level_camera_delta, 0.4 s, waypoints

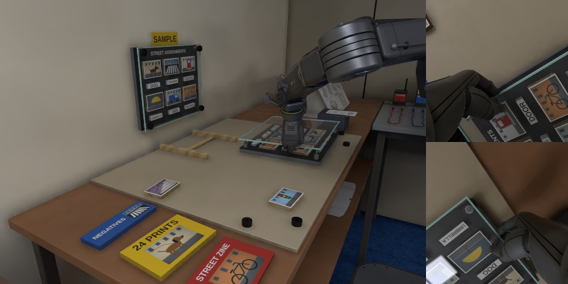R 323 326 1239, -26 61 -75, 25 79 56, 0, tips 12 37 103, 19 50 104, 5 48 105, -9 36 47, -18 35 43. L 239 327 933, 31 60 74, 19 -80 57, 0, tips 11 -35 104, 18 -48 105, 5 -46 106, -9 -36 47, -18 -35 42. Base. Camera 394, -1 32 95, 100 2 0

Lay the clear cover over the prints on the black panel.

R503507501501500500500t505530482i499485493m499479486r500500500l500500500 L502506500499500500500t505469482i498517492m498520486r500501500l500500500 B500500500
